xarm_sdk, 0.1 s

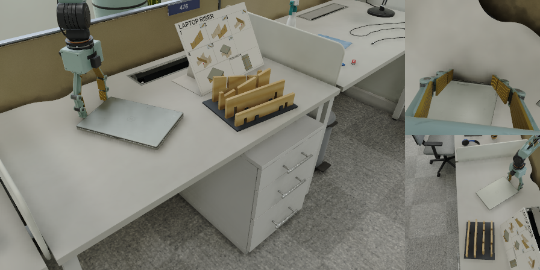R 630 -479 26, -1 0 -100, -49 87 0, 121. Camera 1743 -853 718, -61 50 -61, 63 77 0
arm.set_servo_cartesian([630.5, -478.8, 25.7, 179.8, -0.8, -150.5])
arm.set_gripper_position(582)

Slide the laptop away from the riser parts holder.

arm.set_servo_cartesian([658.2, -452.6, 25.7, 180.1, -0.2, -155.0])
arm.set_gripper_position(581)
